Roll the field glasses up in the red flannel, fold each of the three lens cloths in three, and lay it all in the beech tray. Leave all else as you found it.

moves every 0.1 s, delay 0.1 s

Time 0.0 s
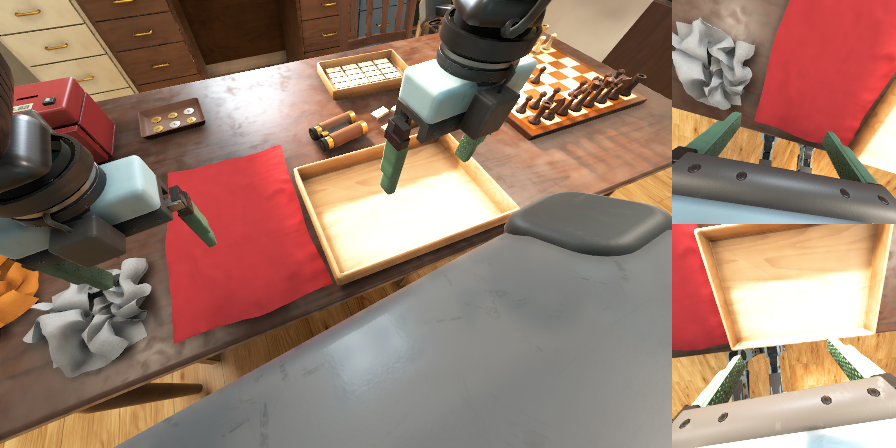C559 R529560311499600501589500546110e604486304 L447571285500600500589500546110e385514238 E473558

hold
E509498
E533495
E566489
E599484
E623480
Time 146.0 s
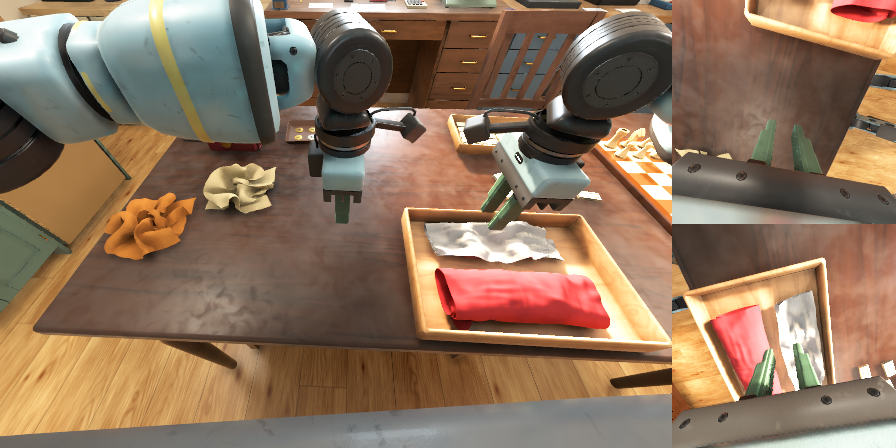C552 R563577317500600500505500600025e629525274 L503576320500600500494500400022e431521297 E497552

B500535500
B500533500
B500531500
B500529500
B500525500
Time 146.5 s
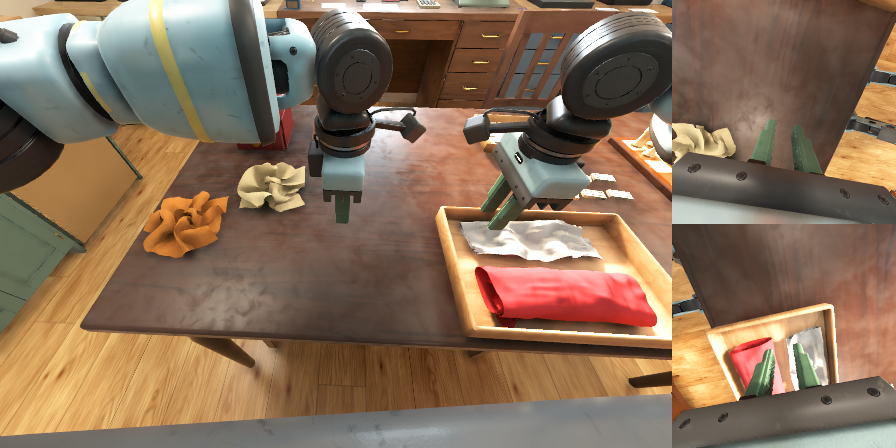C552 R563577317500600500505500600025e629525274 L503576320500600500494500400022e431521297 E497552

B500522500
B500518500
B500514500
B500510500
B500506500
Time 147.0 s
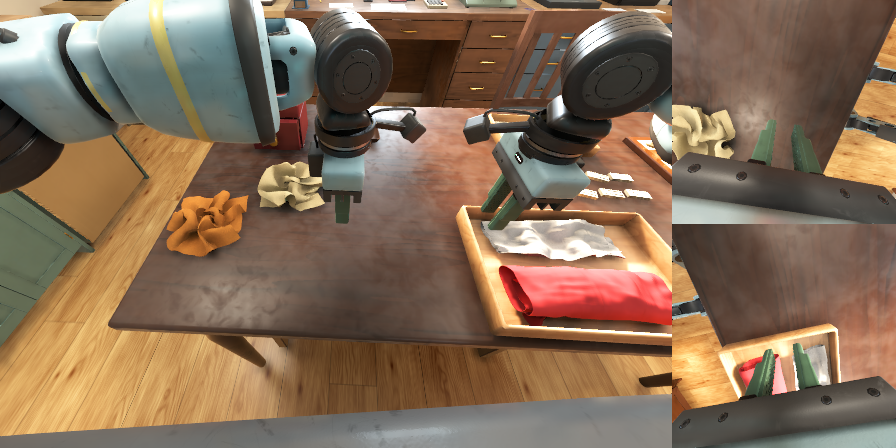C552 R564577317500600500505500600025e628525274 L503576320500600500494500400022e430521297 E497552

hold
hold
R499500501e499505502 L500500500e499504500
R492502504500499500500 L494501502
R484503507500497500500 L487502504500499500500
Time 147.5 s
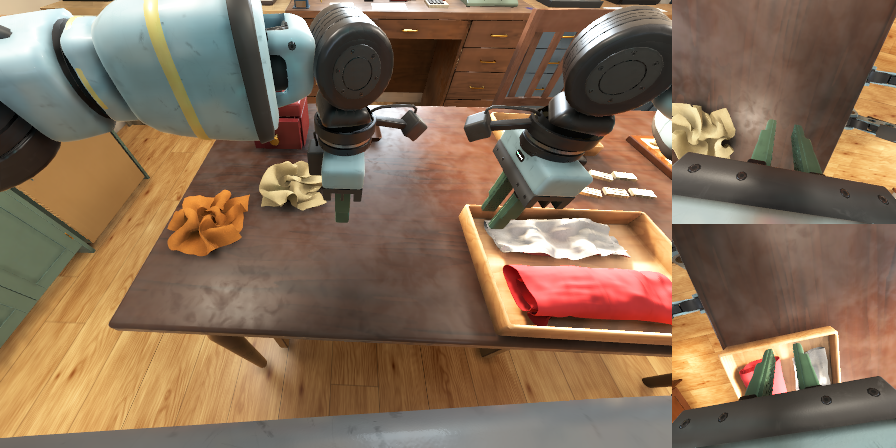C552 R562575317500600500505500600025e626524275 L502575319500600500494500400022e428520297 E497552

R477503511500495500500 L482500506
R473506513500495500500 L478504506500499500503
R469507515500495500500 L475504507
R466507516500494500500e472497523 L473504508500498500500
R463507517500493500500 L471504509
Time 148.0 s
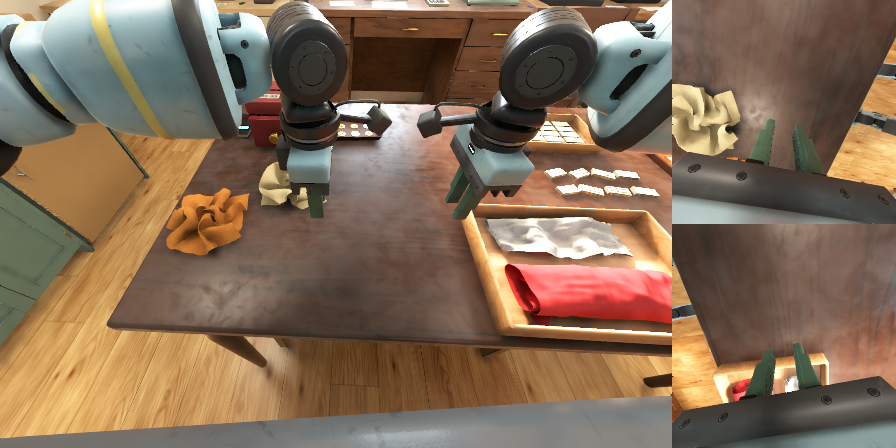C552 R549578324500600500496500600025e617524284 L492576323500600500496500400025e420522295 E497552

R460507519501492500500 L469504509500498500500
R459508520501492500500 L468505509e477502493
R458508520500492500500 L467505510500498501500e478500492
R458509520500492500500 L467504510e479501492
R458508520501492500500 L467504510500498500500
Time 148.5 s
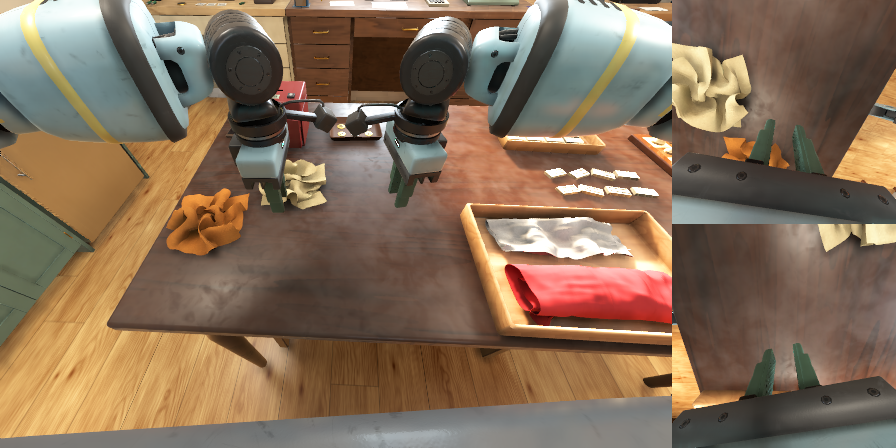C552 R527582334500600499481501598025e597524297 L475578328500600500500500400025e408523292 E497552

R458508519501492500500 L467504510500498500500
R460508518500493501500e458505510 L468505509
R462507518500493501500e456504508 L470504509500499500500
R465506518501494500500 L472504508500498500500
R468506515501494500500 L475503507
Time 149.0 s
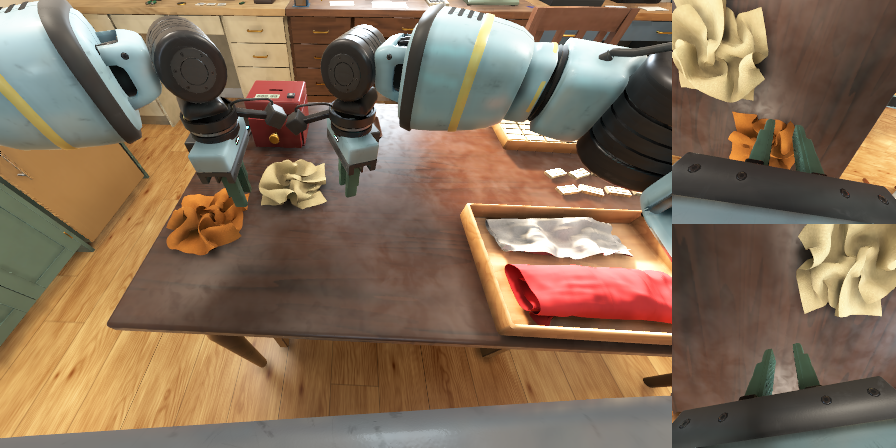C552 R504586345500600499467501594025e568528304 L456581334500600500503500400025e395526286 E497552

R471506514501495500500 L478503507500499501500
R476505512501495500500 L482502506500499501500
R481504509501496500500 L485502504500499500500
R489502505 L491501502
hold
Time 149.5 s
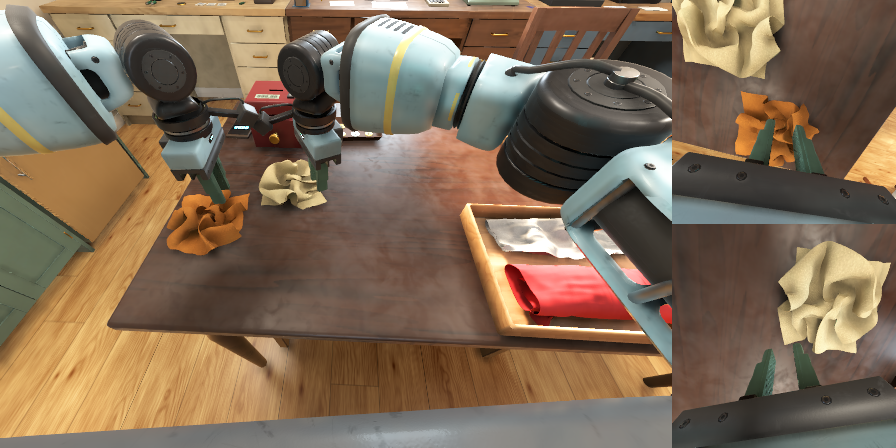C552 R492589351501600500460500591025e553532304 L447582336500600500504500400025e391528284 E497552

hold
hold
R500504502500501500500
R500508503500502500500
R499514504500502500500
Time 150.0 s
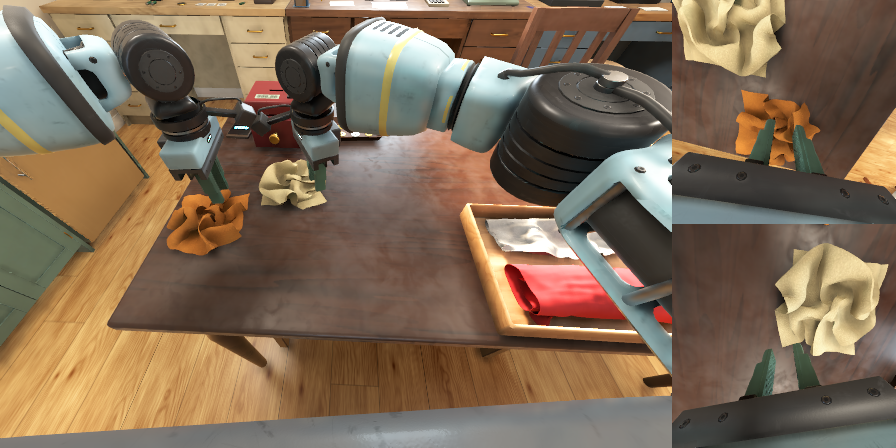C552 R492591352500600500461500592025e552533304 L447582336500600500504500400025e391528284 E497552

R499517505500502501500
R499518505500503501500
R500518504e495506500
R500516502500501500500e496506500
R500514500e498507500
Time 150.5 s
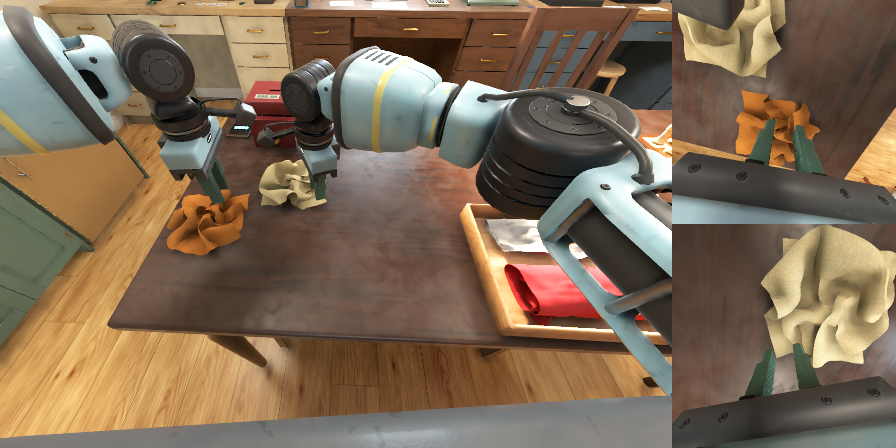C552 R492599354500600500464500593025e550537304 L447582336500600500504500400025e391528284 E497552

R500513500
R500511500
R500510500
R500507500
hold
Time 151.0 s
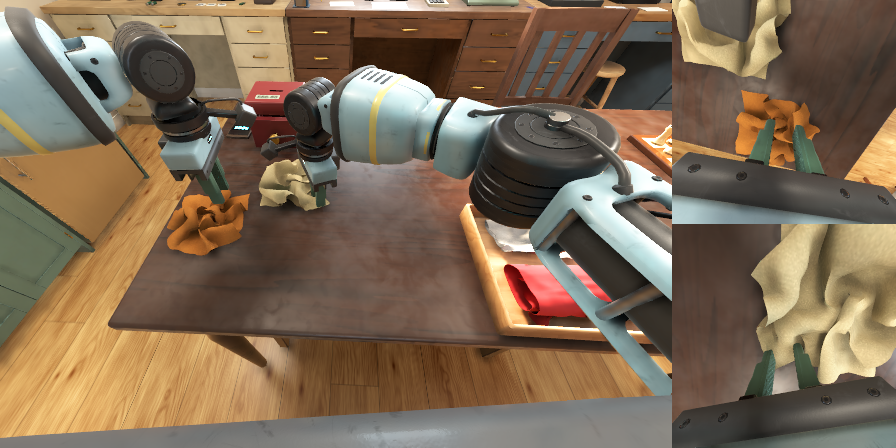C552 R492605354500600500464500593025e549540304 L447582336500600500504500400025e391528284 E497552

L500501501
hold
hold
R500506500500500500494
hold
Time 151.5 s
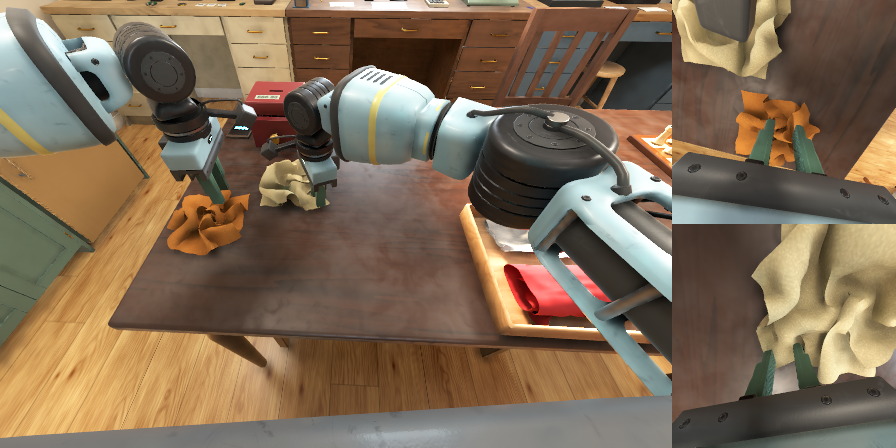C552 R492605354500600500464500593025e549540304 L447582337500600500504500400025e391528284 E497552

R500505501
hold
R500505501500500500495
hold
R500506501500500500494
hold
